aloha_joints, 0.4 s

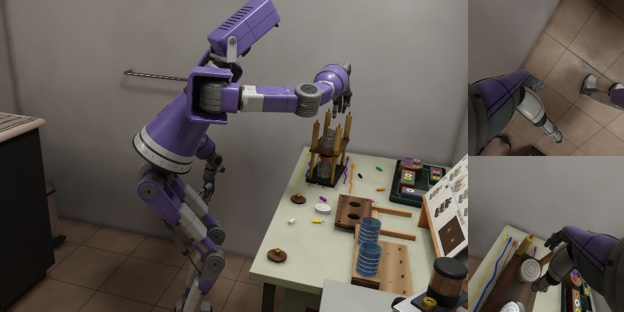R joints 116 4 -73 65 79 -67 2, 595 138 1036, 0 0 -100, 54 84 0, 83, tips 15 -2 124, 23 95 126, 7 96 125, -10 40 66. L joints -5 24 13 64 43 -59 20, 17 366 485, -53 -61 -59, -30 -52 80, 96, tips 15 12 123, 21 -106 124, 4 -106 125, -13 -107 122. Torso joints 405. Base. Camera 71 -1608 1512, 5 93 -37, 100 -3 5
[-0.082, 0.413, 0.234, 1.112, 0.758, -1.031, 0.342, 1.00, 0.015, 0.012, 0.123, 0.021, -0.106, 0.124, 0.004, -0.106, 0.125, -0.013, -0.107, 0.122, 2.023, 0.065, -1.267, 1.128, 1.382, -1.175, 0.030, 0.86, 0.015, -0.002, 0.124, 0.023, 0.095, 0.126, 0.007, 0.096, 0.125, -0.010, 0.040, 0.066, 0.405, 0.000, 0.000, 0.000]

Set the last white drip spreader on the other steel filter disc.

[-0.078, 0.413, 0.233, 1.102, 0.759, -1.028, 0.339, 1.00, 0.015, 0.012, 0.123, 0.021, -0.106, 0.124, 0.004, -0.106, 0.125, -0.013, -0.107, 0.122, 2.045, 0.327, -1.239, 1.500, 1.413, -1.253, 0.177, 0.87, 0.015, -0.002, 0.124, 0.023, 0.095, 0.126, 0.007, 0.096, 0.125, -0.010, 0.040, 0.066, 0.407, 0.000, 0.000, 0.000]
